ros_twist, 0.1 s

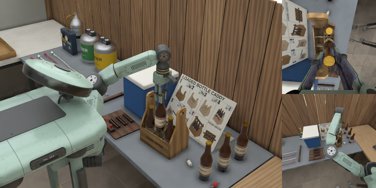R 715 93 327, 0 0 -100, -100 -8 0, 28. Base. Camera -289 -997 1261, 53 66 -53, 78 -62 0

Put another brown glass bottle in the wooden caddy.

twist: {linear: {x: 0.000, y: 0.000, z: -0.070}, angular: {x: 0.00, y: 0.00, z: 0.00}}
gripper: {position: 0.001}
cmd_vel: {linear: {x: 0.000, y: 0.000}, angular: {z: 0.00}}
